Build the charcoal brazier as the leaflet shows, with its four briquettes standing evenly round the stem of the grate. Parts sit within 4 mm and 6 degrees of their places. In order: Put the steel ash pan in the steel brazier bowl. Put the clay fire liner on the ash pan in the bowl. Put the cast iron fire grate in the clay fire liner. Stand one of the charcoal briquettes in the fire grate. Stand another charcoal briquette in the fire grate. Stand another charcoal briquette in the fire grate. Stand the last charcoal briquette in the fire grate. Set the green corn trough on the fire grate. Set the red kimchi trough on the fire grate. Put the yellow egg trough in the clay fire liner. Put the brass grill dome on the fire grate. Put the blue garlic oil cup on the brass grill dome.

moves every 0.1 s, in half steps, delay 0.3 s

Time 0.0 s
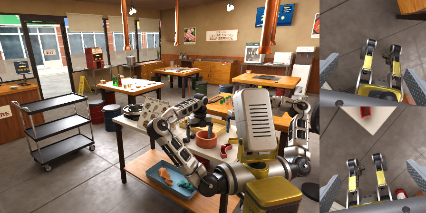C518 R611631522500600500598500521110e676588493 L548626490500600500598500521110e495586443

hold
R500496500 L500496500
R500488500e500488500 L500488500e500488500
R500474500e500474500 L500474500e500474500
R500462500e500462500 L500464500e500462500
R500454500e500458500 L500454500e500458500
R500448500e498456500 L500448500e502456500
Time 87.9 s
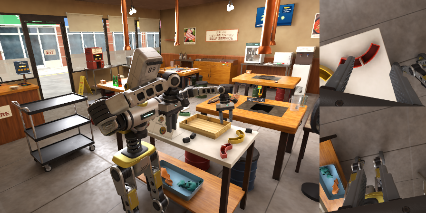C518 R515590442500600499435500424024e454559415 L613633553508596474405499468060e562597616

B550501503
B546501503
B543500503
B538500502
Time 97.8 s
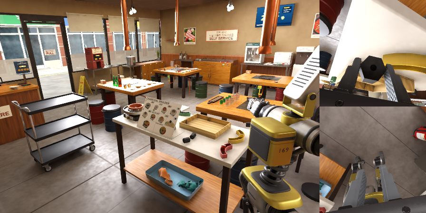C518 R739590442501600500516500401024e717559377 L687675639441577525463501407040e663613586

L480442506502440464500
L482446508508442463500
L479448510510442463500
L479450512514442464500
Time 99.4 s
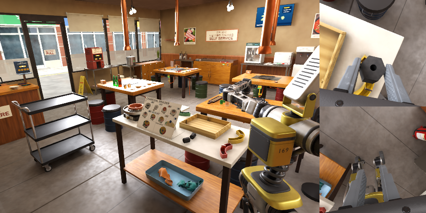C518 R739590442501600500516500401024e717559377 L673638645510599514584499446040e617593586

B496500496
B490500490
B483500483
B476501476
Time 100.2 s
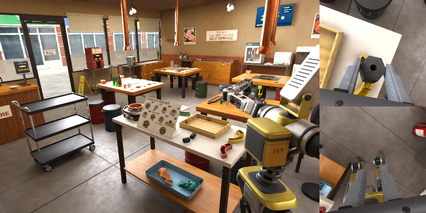C518 R730591435501600500511500401024e701559371 L676638642511599514581500441040e617593586

B447503445
B443504440
B439504436
R498498500 B435504432
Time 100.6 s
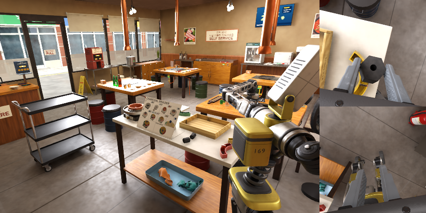C518 R706591421501600500497500400024e667559360 L682638633512599512572499430040e616593586

L500500500 B431504429
B429505426
L500500500 B428505425
R500500502 B427505424
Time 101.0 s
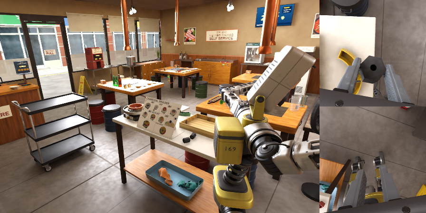C518 R676591408500600500480500402024e632559356 L688638621514599510559500419040e615593586

B427505424
B427505424
B428505425
B429505426
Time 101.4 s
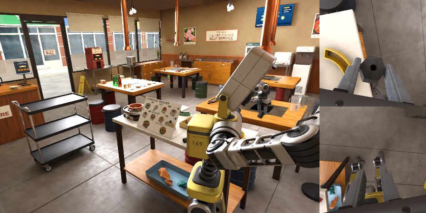C518 R627591399501600500456500410024e565559361 L692638602516599506537500407040e612593587

B432505428
B435504432
B439504436
B442503440
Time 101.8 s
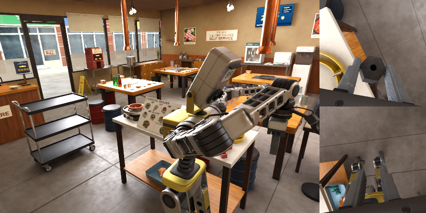C518 R583590402501600500437500422024e514559378 L691638585517599502515500401040e611593588

L500500502 B447503444
L500500502 B452502450
B458502456
B464501462
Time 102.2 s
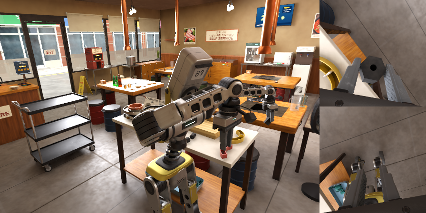C518 R551590410500600499425500434024e485559394 L689638573517599499498500400040e610593589

B470501468
R502500498 L500500500 B476500475
B483500483
R504500501 L502500502 B490500490
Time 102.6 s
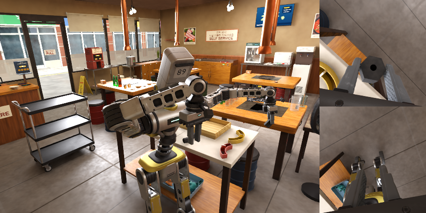C518 R525590422500600499416500446024e455559418 L685638563517598497484499401040e609593590

hold
L502502500
hold
hold
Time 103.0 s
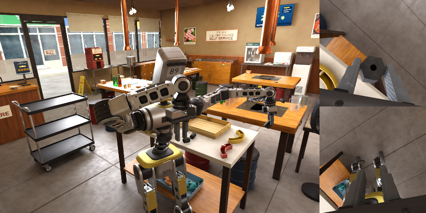C518 R517590426500600499414500449024e449559423 L683638560517598496479499402040e608593591

hold
B499500502
B494500511
B485500526
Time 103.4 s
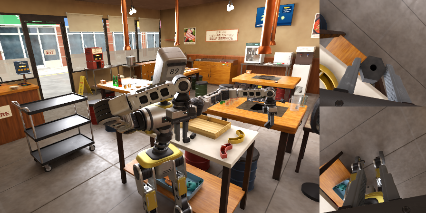C518 R517590426500600499414500449024e449559423 L683638560517598496479499402040e608593591

R499498504 L499500506 B476499543
B468498556
R501498504 L499498506 B463498565
L498498502 B461498569
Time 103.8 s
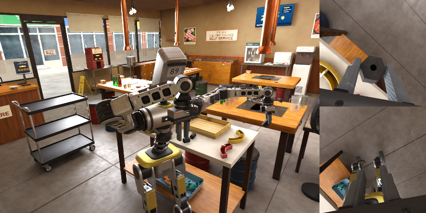C518 R520591429500600500416500446024e451559424 L681638568517599497483500402040e605593597

B461498569
B463498565
B468498557
B475498545
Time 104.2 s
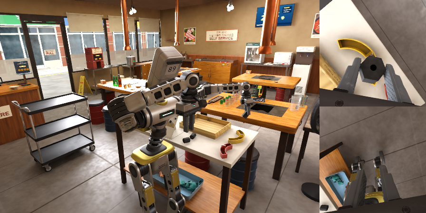C518 R529590450500600499429500430024e465559432 L657638621517599500504499400040e573593636

R501502496 B484499530
L503500495 B493500513
R501502494 L506500493
R501502496
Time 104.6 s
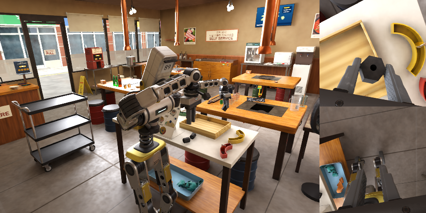C518 R533590467500600499441500420024e472559437 L632638655517598502519499402040e550593654

hold
hold
hold
hold
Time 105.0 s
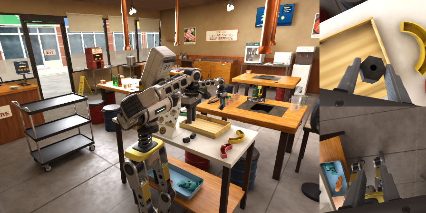C518 R533591467500600499441500419024e472559437 L631638656517599503520500402040e550593654

hold
B500500501
B500500507
B500500515
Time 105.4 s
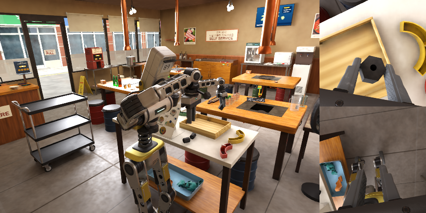C518 R533590467500600499441500419024e472559437 L631638656517599503520499402040e550593654

B500500524
L500500502 B500500532
B500500540
R502500502 L498500502 B500500547
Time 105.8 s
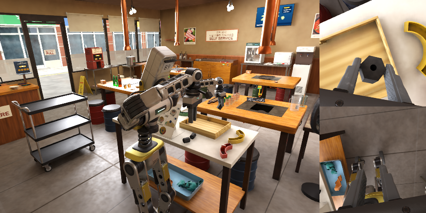C518 R536590470500600499445500417024e476559437 L627638663517598504524500403040e546593657

L498500502 B500500554
B500500561
L500500502 B500500566
B500500571
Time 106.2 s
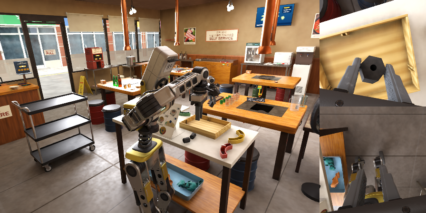C518 R545590477500600499455500411024e487559438 L613638680516598506535500406040e535593664

B500500575
B500500579
B500500581
L498498500 B500500583
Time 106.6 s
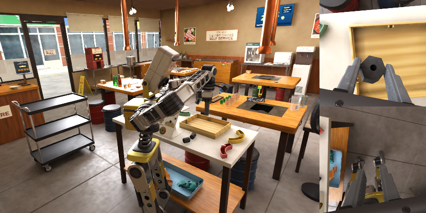C518 R559590493500600500474500404024e509559442 L583638705515598509554499416040e512593673

R500500500 B500500583
B500500583
L500500500 B500500582
B500500581
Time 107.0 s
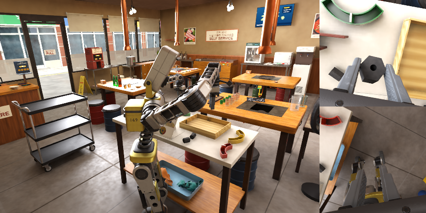C518 R570590515500600500498500400024e534559453 L542638726512598512572499431040e481593678

B500500578
B500500574
B500500570
B500500565
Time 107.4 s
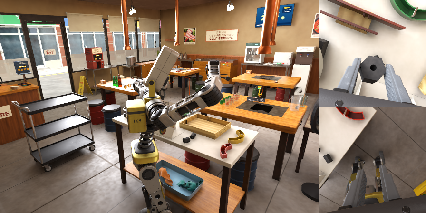C518 R575590539501600500522500402024e555559471 L497638737509598515587499451040e450593676

L502500500 B500500559
B500500552
B500500545
R500500498 B500500538
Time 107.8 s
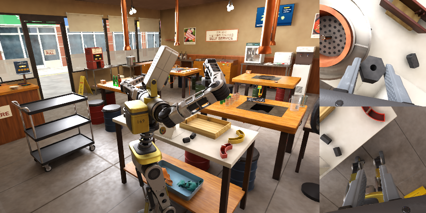C518 R575590560501600500541500409024e570559489 L459638738506598516595499469040e423593668

L502500498 B500500530
B500500522
L502498500 B500500513
R500500498 L502498500
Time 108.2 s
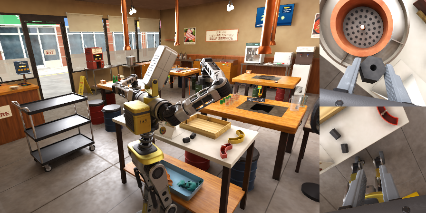C518 R573590572501600500553500415024e578559503 L435638734504598517598499482040e408593659

hold
hold
L500500500
hold
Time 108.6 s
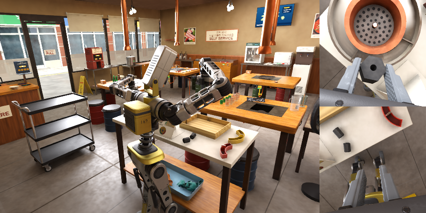C518 R573590575501600500556500417024e580559507 L429638733503598517599499485040e403593656

hold
L500502500
L495510503
L488522506
L486538507
L484546507
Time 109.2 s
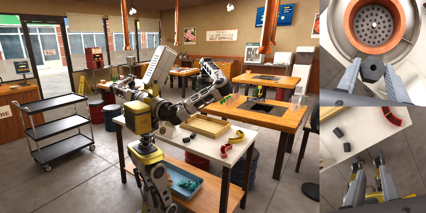C518 R573590575501600500556500417024e580559507 L429639733503598517599499485040e403593657

L489538504502498500500
L496526501
L498514500
hold
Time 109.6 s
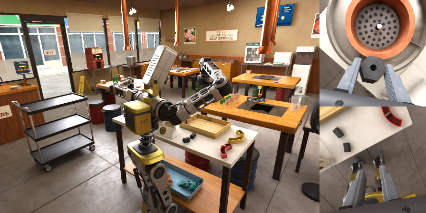C518 R573590575501600500556500417024e580559507 L426647735503599517599500485040e403593657

hold
hold
L503498515506500499500
L507498532517500498500
L510498556531500497500
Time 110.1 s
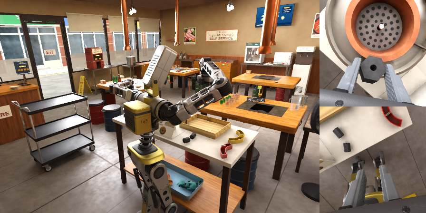C518 R573590575501600500556500417024e580559507 L426649735503598518599500486040e403593656

L511498576543500493500
L513500589549500493500
L512504591553500493500
L513512581549500493500
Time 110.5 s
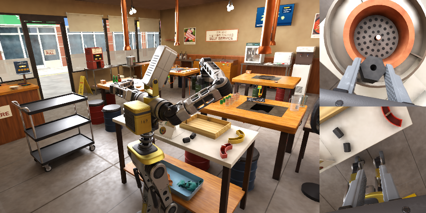C518 R573590575501600500556500417024e580559507 L428649743505594533599500486040e403593657

L510524564541500493500
L506542538523500497500
L501556513
L500560502
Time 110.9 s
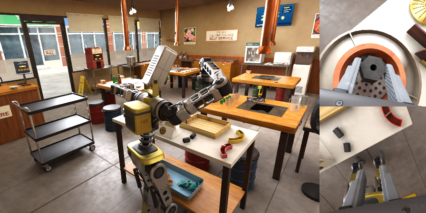C518 R573590575501600500556500417024e580559507 L430651761509577564599500486040e406595659

L498558500
L500550498
L500540498
L500528500
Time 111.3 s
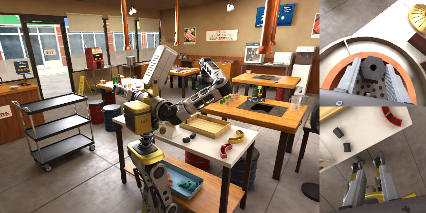C518 R573590575501600500556500417024e580559507 L431661765510572569599500486040e408596661

L500520500
hold
L498502500
L498502500
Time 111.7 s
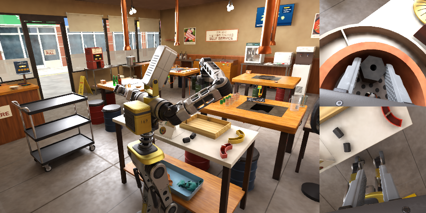C518 R573590575501600500556500417024e580559507 L431670765510572569599500486040e411598664

hold
L498502500500498500510
L498502500500498500506
L500502500
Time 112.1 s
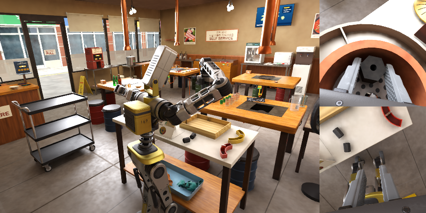C518 R573590575501600500556500417024e580559507 L431671765510572569599500486040e412599664

hold
L502496500
L500484500
L500466500
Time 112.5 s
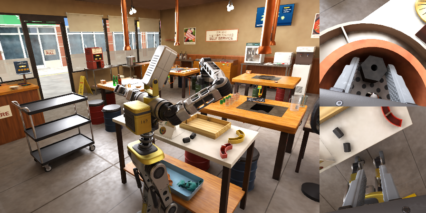C518 R573590575501600500556500417024e580559507 L430671764509572569599500487046e412599664

L500442500
L502424500500502500514
L500420500
L500430500500500500500
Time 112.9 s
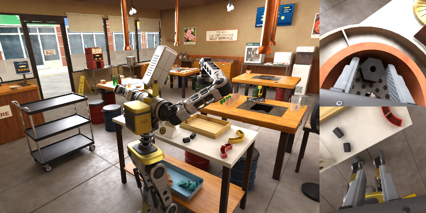C518 R573590575501600500556500417024e580559507 L430668765509572569599500487046e411598663

L500448500e488500491
L500468500
L500484502
hold
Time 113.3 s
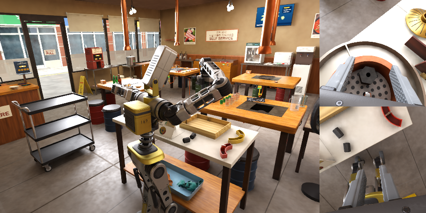C518 R573590575501600500556500417024e580559507 L431651764510572569599500486060e406595659

hold
hold
hold
hold
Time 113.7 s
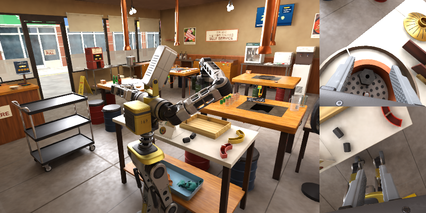C518 R573590575501600500556500417024e580559507 L430647765510572569599500486060e405595659

B500500497
B500500490
B500500480
L502498498 B500500469
R500500498 L504498499 B500500458
B500500448
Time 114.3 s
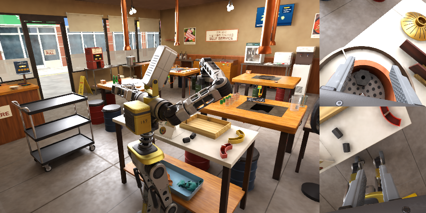C518 R573590572501600500553500415024e578559504 L437648766512572568599500483060e408595661

R500500498 L504500501 B500500440
B500500434
B500500428
L500500500 B500500424
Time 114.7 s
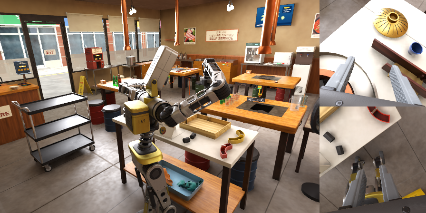C518 R575590560501600500542500409024e573559494 L464647769520572566596500471060e420595667

R500500498 B500500421
B500500420
L500500498 B500500420
B500500422
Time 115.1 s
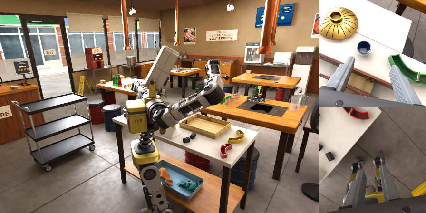C518 R575590535501600500519500402024e555559469 L519647765536572559586500449060e454595677

L500500500 B500500425
B500500430
B500500437
L498500502 B500500444
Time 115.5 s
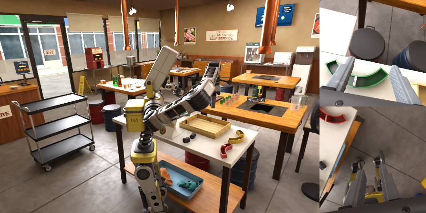C518 R569590512501600500495500400024e534559453 L568648749549572550572500430060e484595679

R500500502 B500500453
L498500502 B500500463
B500500473
R502500502 L498500502 B500500484
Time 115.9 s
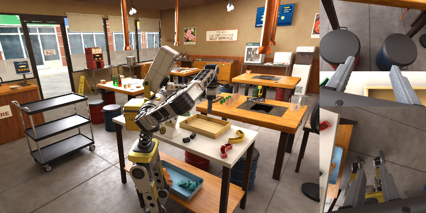C518 R561590497501600500478500402024e516559445 L600648730556572541559500419060e506595675

L497500503
L497500503
hold
hold
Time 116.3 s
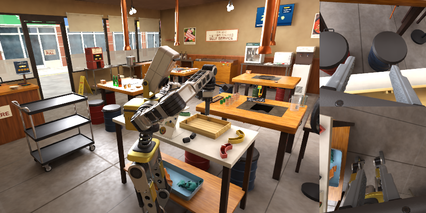C518 R558590492501600500473500404024e511559443 L610647723558572538554500416060e512595674

hold
L500500500 B499500498
B493500490
B482500476
L500498498 B471501460
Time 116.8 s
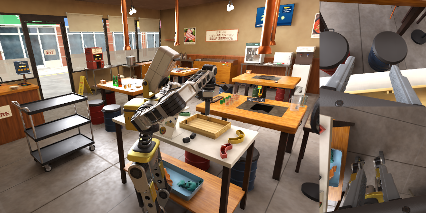C518 R558590492501600500473500404024e511559443 L609647724558572538554500416060e512595674

R492498498 B462502447
L500498498 B455503438
B450503431
B447503428
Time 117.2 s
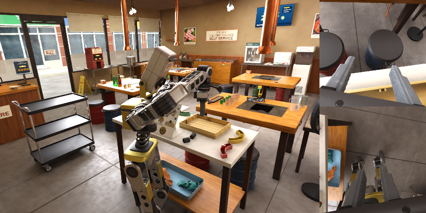C518 R548591489500600500467500406024e498559443 L614648716561572534548500413060e514595673

L500500500 B448503428
B452503432
B457503440
B465502451
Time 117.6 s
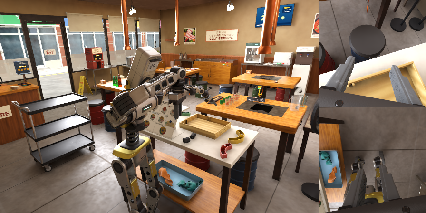C518 R515590483500600500449500414024e456559448 L625647693566572521530500405060e518595670

L500502502 B474501464
L500502502 B485501479
L500502502
R506500499 L501502504
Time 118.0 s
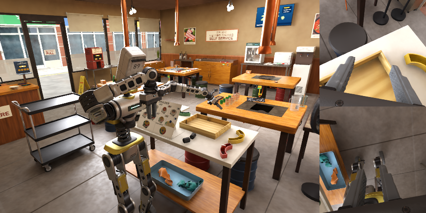C518 R482590485501600499433500426024e416559462 L631647668569572508511500401060e523595667

hold
hold
hold
hold
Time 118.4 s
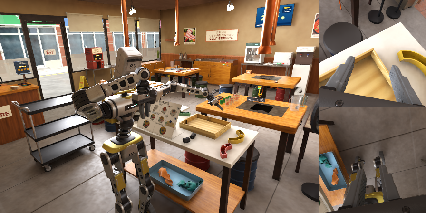C518 R479590485500600499431500427024e414559463 L632648666569572506509500400060e523595667

hold
B499500502
B492500512
B482500526
